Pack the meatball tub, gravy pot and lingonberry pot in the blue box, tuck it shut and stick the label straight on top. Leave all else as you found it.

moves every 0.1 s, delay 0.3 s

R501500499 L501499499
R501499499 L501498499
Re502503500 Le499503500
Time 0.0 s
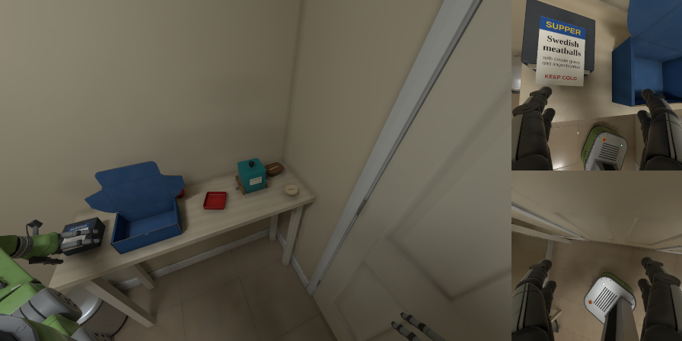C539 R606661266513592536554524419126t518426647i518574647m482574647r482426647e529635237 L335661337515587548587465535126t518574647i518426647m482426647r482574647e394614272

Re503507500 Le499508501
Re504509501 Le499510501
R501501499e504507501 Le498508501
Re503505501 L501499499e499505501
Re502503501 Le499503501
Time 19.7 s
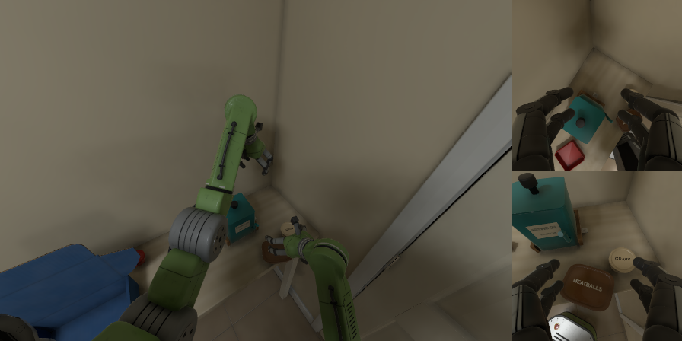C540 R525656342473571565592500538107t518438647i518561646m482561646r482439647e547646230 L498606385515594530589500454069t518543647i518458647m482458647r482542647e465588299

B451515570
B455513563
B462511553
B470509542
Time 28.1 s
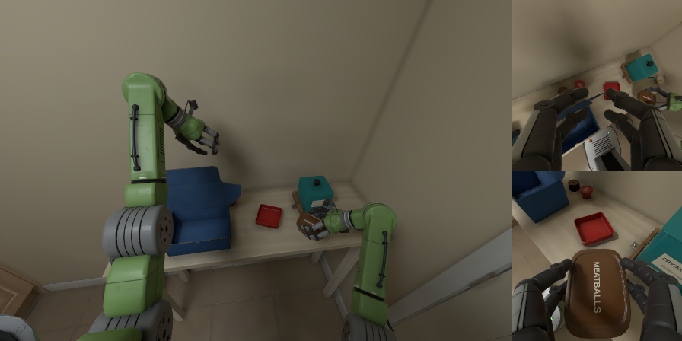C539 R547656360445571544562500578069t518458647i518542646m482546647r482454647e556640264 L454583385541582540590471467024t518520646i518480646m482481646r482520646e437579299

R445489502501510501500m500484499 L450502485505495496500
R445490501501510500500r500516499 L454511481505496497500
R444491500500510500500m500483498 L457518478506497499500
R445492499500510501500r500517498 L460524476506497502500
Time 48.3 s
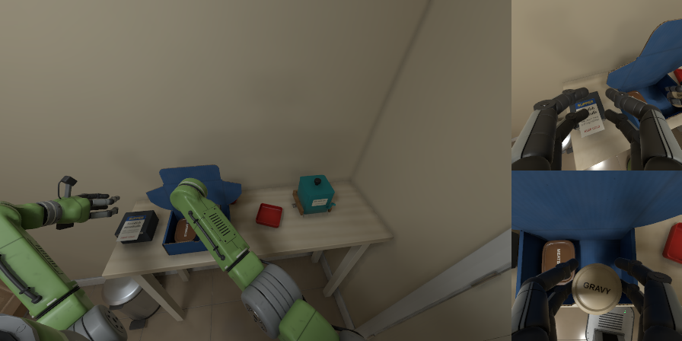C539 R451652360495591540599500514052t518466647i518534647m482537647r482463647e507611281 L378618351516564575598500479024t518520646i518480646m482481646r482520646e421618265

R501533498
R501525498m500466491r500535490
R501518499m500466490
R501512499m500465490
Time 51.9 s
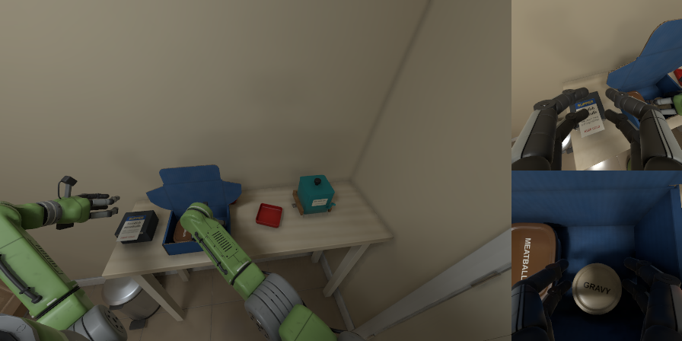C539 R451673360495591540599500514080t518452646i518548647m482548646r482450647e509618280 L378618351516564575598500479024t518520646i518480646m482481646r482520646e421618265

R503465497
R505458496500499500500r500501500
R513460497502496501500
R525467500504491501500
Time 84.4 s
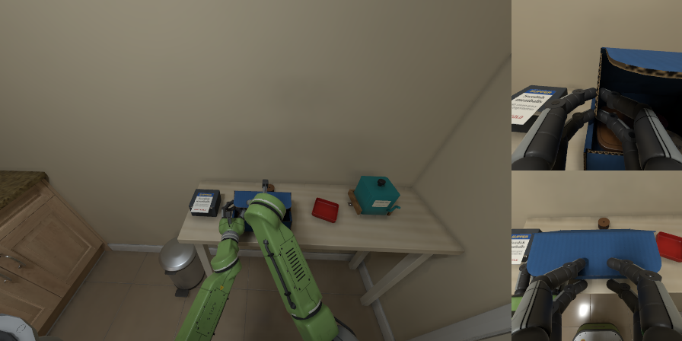C539 R506632357503574567600499496031t519477647i518523647m482523646r482477647e537623257 L477651375501512599600497499000t519509645i518492646m482490646r482506646e449645241

L495498478498500501500t500510501i500489499m500491500r500512500
Rt500501500 L485497481494501501500t500511502i500485500m500489501r500515501
Rt500501500 L477496487491502502500i500488501m500491501
R500500500i500500501 L473496491490502502500t500504501i500494501m500495501r500507501e501487488
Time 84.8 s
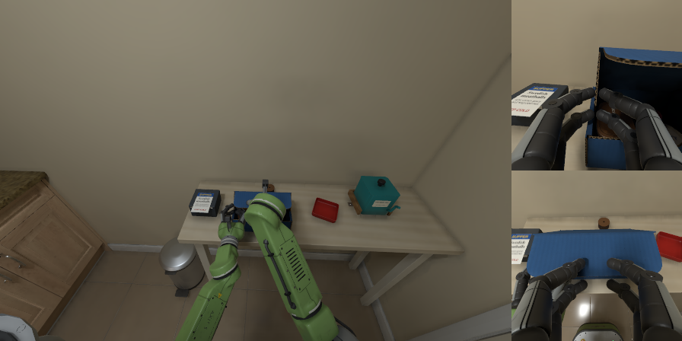C539 R506632357503574567600500496030t519476647i518523646m482523646r482477647e537623258 L476651369502514599600498499009t519513645i518488645m482487645r482510645e446644235

L472491497490500503500t500502501i500499501e504492497
Re500500500 L472483505491496504500e506493508
Rt499500500 L472475515491493505500t500501500m500499500
L473469524490492506500
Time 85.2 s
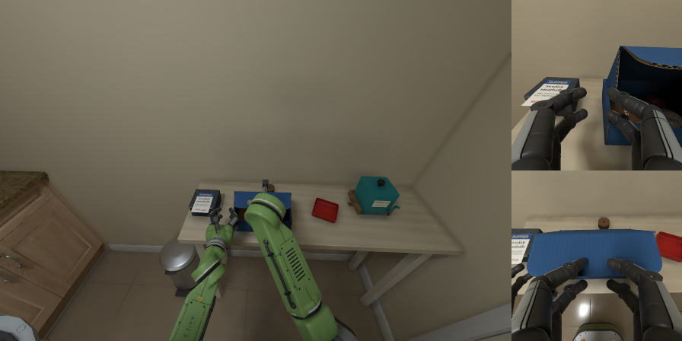C539 R506632358503574567600500496030t519477647i518523646m482523646r482477647e538624258 L465650365503527596600500497029t519522646i518477646m482478647r482522646e447640230

Ri500501500 L478466533489492507500
L486468541489493506500
L496475546490494504500
L507483549490496502500
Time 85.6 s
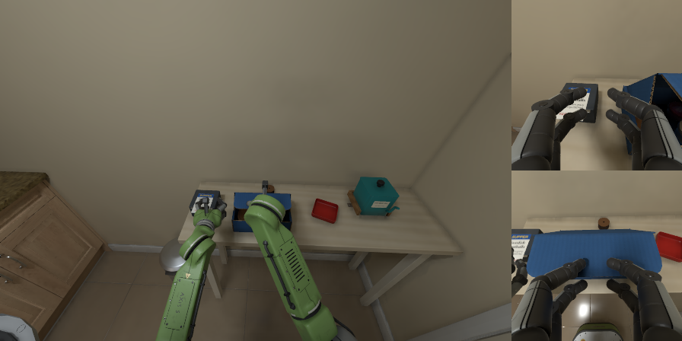C539 R506633358503574567600500496029t518477646i518523647m482523646r482477647e537625258 L454639375490540591599509506030t519523646i518477647m482477647r482523646e450638245

L518491549490499500500
Rt501499500 L525496547490501498500
L531502544490503496500
L535507541490505493500
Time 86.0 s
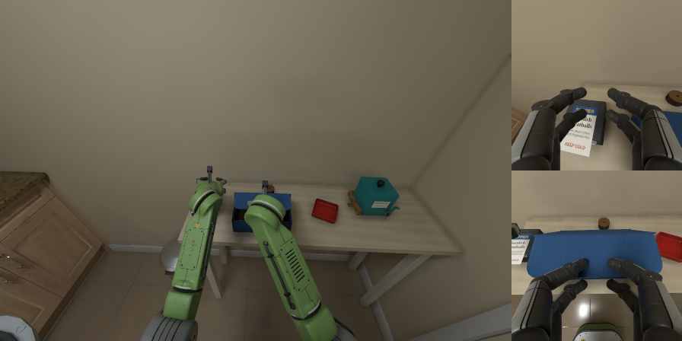C539 R506633358503574567600500496030t518478646i518523647m482523646r482477647e537625258 L455632395484553583598514510030t519523646i518477647m482477647r482523646e454629273

L538510535490508491500
L542513528490510489500
L543514519490510487500
L542515510490511486500
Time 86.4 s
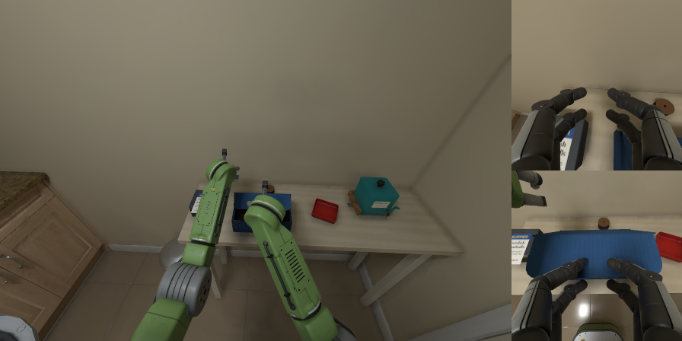C539 R506633357503574567600499496030t519477646i518523646m482523646r482477647e537625257 L469635413494566575600507502030t519523646i518477647m482477647r482523646e459616293

L540516503490511486500
Ri500501501 L537517497490511487500
L534517493491511487500
L531518491491510487500
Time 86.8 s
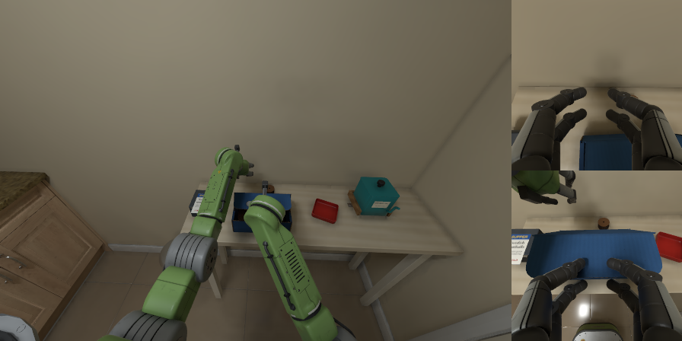C539 R506633357503574567600499496030t519477646i518523646m482523646r482477647e537625257 L487641418517575563598488488030t519523646i518477647m482477647r482523646e462607304

L524520492492508488500
L515522494494506491500
L507526495496504495500
L502528495
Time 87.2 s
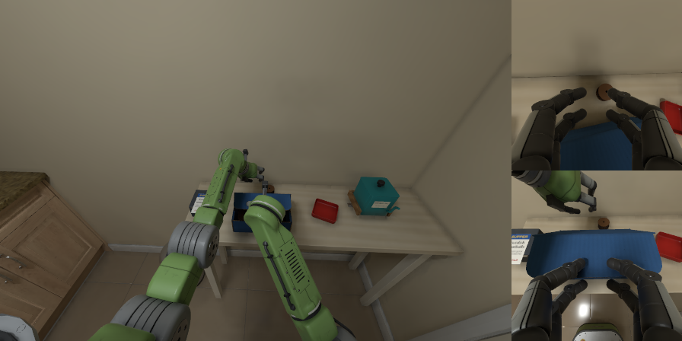C539 R506633357503574567600499496030t519477646i518523647m482523646r482477647e537625257 L501648416539578549592469477030t519523646i518477647m482477647r482523646e462604309

R500502500 L500523492
R500506500 L500512489
R500511501499500501500 L500502490
R500514503
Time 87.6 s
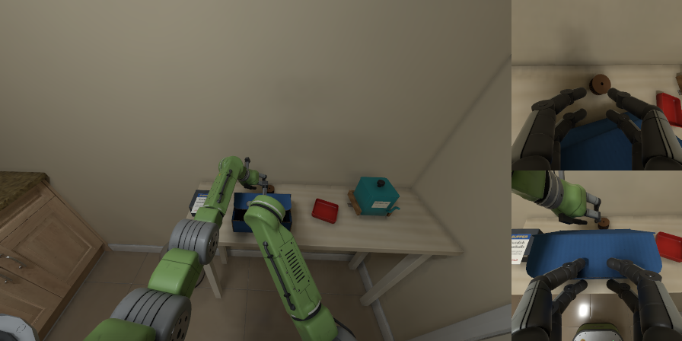C539 R506633357503574567600499496030t519477646i518523647m482523646r482477647e537625257 L502659413543578545590464475030t519523646i518477647m482477647r482523646e461607309

R501516506497500500500i500502500 L500500498
R500518508496500500500i500502501
R500518509495500501500i500502501 L500501499501500500500
R501518511495500501500i500501501m500498500r500501500 L500501498502500500500
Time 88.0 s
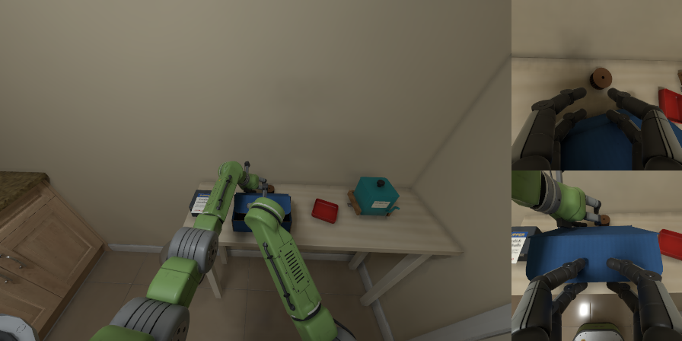C539 R506638359503576565600500496030t519477646i518522646m482523646r482477647e537626258 L502660412544578546590464475030t519523646i518477647m482477647r482522646e461609307

R501515511495500501500t499503499i500495499m500493498r500507498 L501500497506500499500
R501514508496500500500t499504499i500494498m500492498r500508498 L501499497510500499500
R501514505497500500500i500494499m500495499r500505499 L500498496514500499500r500501500
R500515502498500500500t500501501i500498500m500499500r500501500 L500498496516500500500
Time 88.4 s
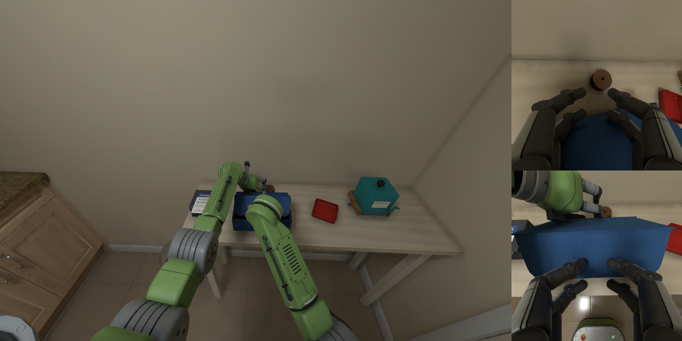C539 R506645362502580560600500496029t519478646i518522646m482521646r482479646e537625261 L502659411544575549590465473030t519523646i518477647m482477647r482522646e461611305

R500515500498500500500t500499501i500501501m500503501r500497501 L501498496518500500500
R500514498t500497501i500503501r500496501 L501498496518500499500
R500513497i500503501m500504501 L500498495518500499500
R500512496r500497500 L500499495517500499500
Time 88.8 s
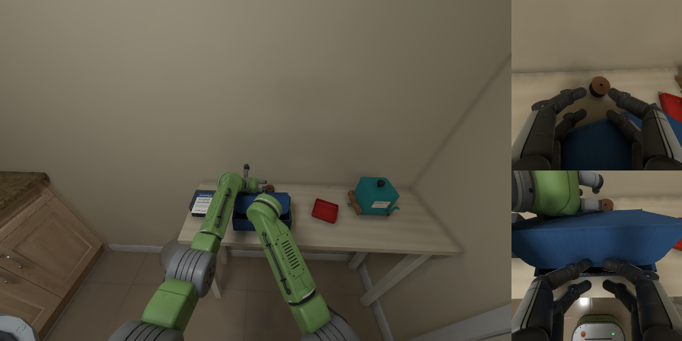C539 R506651363502582558600500496019t518482645i518517645m482517645r482483645e536626262 L502658411544563564590472466030t519523646i518477647m482477647r482523646e460621295

R500510496t501497501i500503501 L500500495515500499500
R500507496i500503501 L500500496512499499500
R500503497m500501500r500499501 L500501496509499499500
L500502497
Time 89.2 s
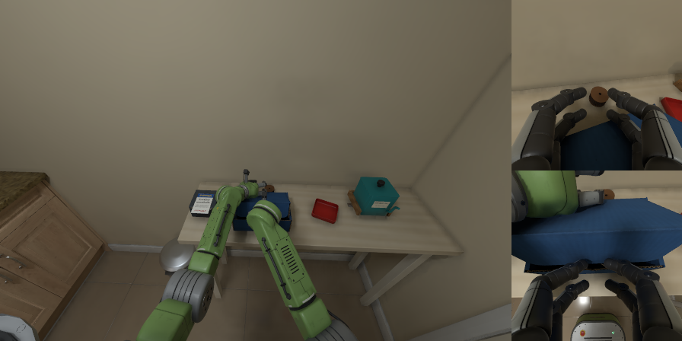C539 R506657362503582557600500496023t518480645i518519646m482520646r482479646e537628260 L502656410545546576589479460030t519523646i518477647m482477647r482523646e459629287

Rm500501500
R500498500i500501500
hold
L498499498t500506500i500494500m500494500r500506500
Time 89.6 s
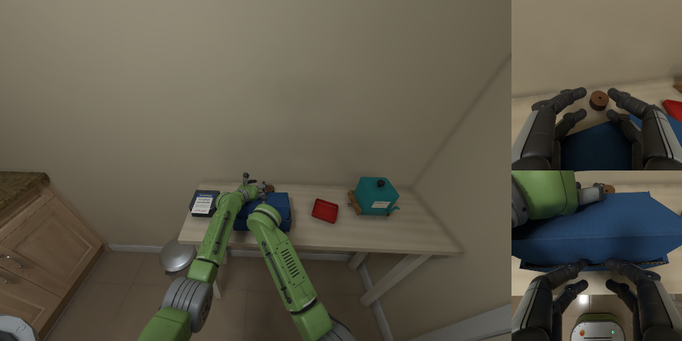C539 R506658361503582557600500496026t518479646i518521646m482521646r482478647e538628259 L502655410545541579589481459030t519523646i518477647m482477647r482523646e458631285

L496494498t500507500i500493500m500493500r500507500
R500495499 L489486499
R500491496502500500500t500498501i500502500m500501500r500499500 L480478499
R500482496503499500500 L470477499501500500500
R500471500504499500500 L461479500502501502500e486501502
R500461507506500500500 L457482499503503507500
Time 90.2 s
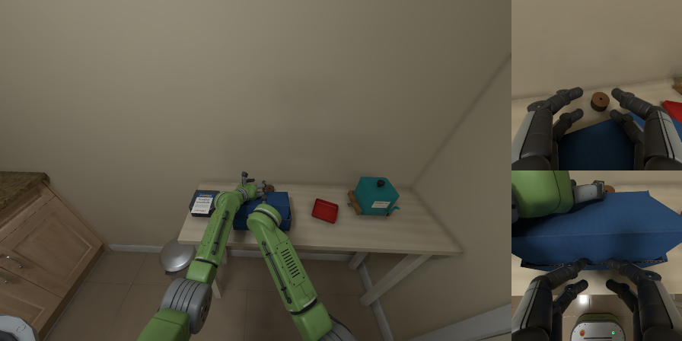C539 R506657361502582557600500496028t519478646i518522646m482522646r482478647e538628258 L499652410545540580589481459043t519529646i518471647m482471647r482530646e456631283

R500456512507500500500 L458483498505505512500
R500457518507500500500 L460483495506506515500
R501468525507500500500 L462486491506507516500
R502478531506500500500 L464487486506507517500
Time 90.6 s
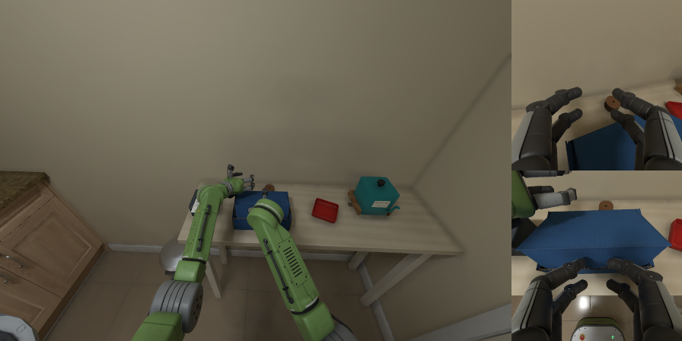C539 R506643363502577563600500497030t519477647i518523646m482522646r482477647e537625261 L483642410545541580589489456043t519530646i518470647m482470647r482530646e451630284

R502487531506500499500 L467489482505507517500
R501498526506500499500 L469492479504507517500
R501512520505500500500 L472494477503507518500
R501522509 L476496476503507518500
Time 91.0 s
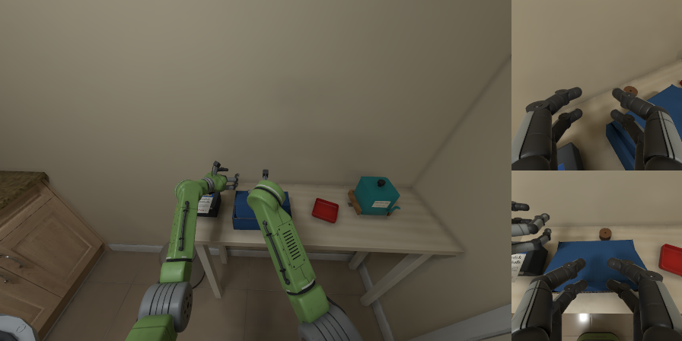C539 R506630374502572570600500497030t519477647i518523646m482522646r482477647e534621269 L466637405543544579584514447043t519530646i518470647m482470647r482530646e446630281

R501527496502500500500 L479498475502507518500
R501529487502500500500 L481501475501507518500
R500530485 L483503475501507518500
R500529487 L485505476501506518500
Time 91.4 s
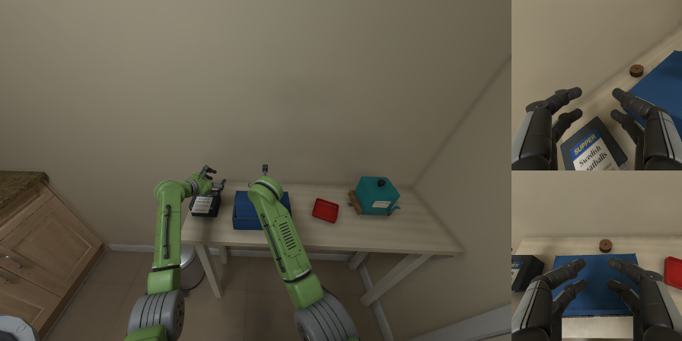C539 R506636381502568573600500497031t519477647i518523646m482522646r482477647e534624269 L454635396538550578571538440043t519530646i518470647m482470647r482530646e443631275

R500528491 L487508477501506518500
R501522495 L487511479501506518500
R501516497r500499500 L488513481501505518500
R501510497 L490515483501505518500
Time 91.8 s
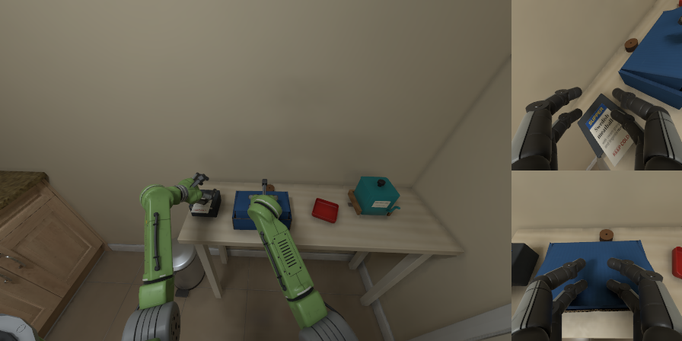C539 R506648377502567574600500497031t519477647i518523646m482522646r482478647e537629263 L447637386531558575552556435043t519530646i518470647m482470647r482530646e443633269

R501505498 L491516485501505518500
R501499498 L492518487501505519500
R501492497 L493519488502505519500
R500484497499500501500 L494519491503505517500
